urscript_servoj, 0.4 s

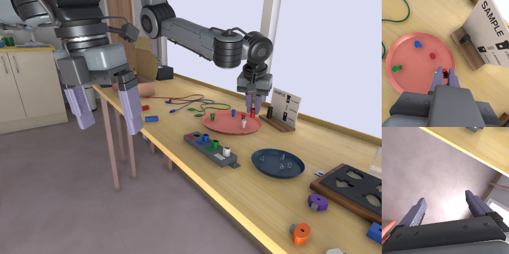R joints 4 -7 -37 94 15 -96 78, 386 39 164, 2 12 -99, 82 56 8, 94. L joints -8 11 13 87 55 -83 50, 288 524 69, -15 30 -94, 89 45 0, 15. Torso joints 622. Base. Camera 752 -43 312, -75 52 -41, 56 83 1
servoj([0.0631, -0.1164, -0.6544, 1.6480, 0.2597, -1.6838, 1.3669]) # right
rq_move(0) # right
servoj([-0.1457, 0.1995, 0.2236, 1.5127, 0.9598, -1.4446, 0.8761]) # left
rq_move(213) # left
set_torso([0.622])
set_base([0.000, 0.000, 0.0000])

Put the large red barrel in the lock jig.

servoj([0.0630, -0.1164, -0.6548, 1.6470, 0.2598, -1.6820, 1.3672]) # right
servoj([-0.3126, 0.1065, 0.2331, 1.7231, 0.6865, -1.3138, 0.6784]) # left
rq_move(228) # left
set_base([0.000, 0.000, 0.0001])
